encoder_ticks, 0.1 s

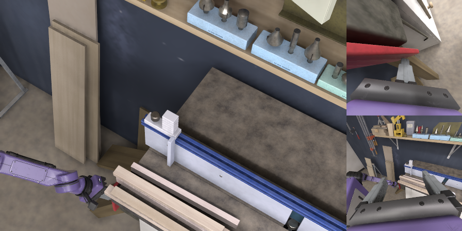R joints 137 68 92 113 129 63 -40, 388 -98 1444, 29 90 -33, 96 -26 14, 94. L joints 153 132 -10 102 8 28 -53, 429 378 710, 68 -4 -74, -73 -16 -66, 0. Torso joints 801. Camera 436 -423 2422, 13 53 -84, 98 -21 2
3608,2816,3099,3336,3513,2764,1592,94,3783,3545,1931,3214,2144,2371,1444,0,801

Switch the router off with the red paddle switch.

3608,2816,3099,3336,3513,2764,1592,94,3784,3545,1930,3214,2144,2371,1443,0,801
